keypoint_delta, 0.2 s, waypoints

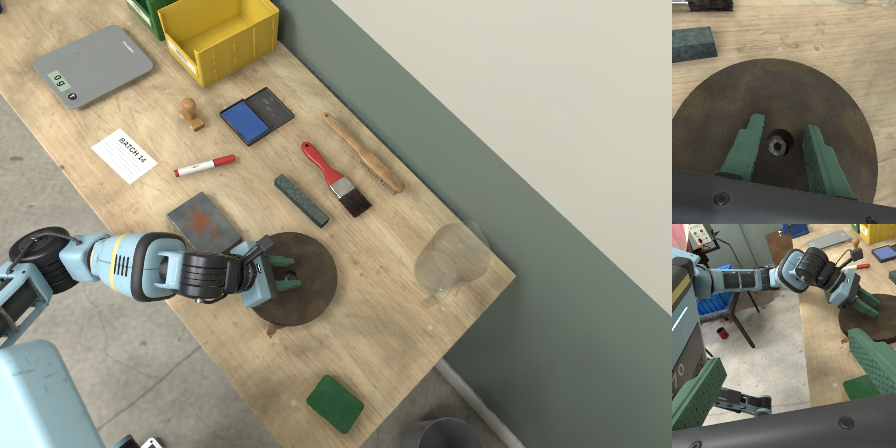R 117 603 -110, -71 36 61, 67 9 73, 110. L 40 849 248, 71 67 23, 31 0 -95, 36. Camera 897, 14 91 39, 99 -15 0

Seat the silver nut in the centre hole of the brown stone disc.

R500500500 L490430499500500502499500502
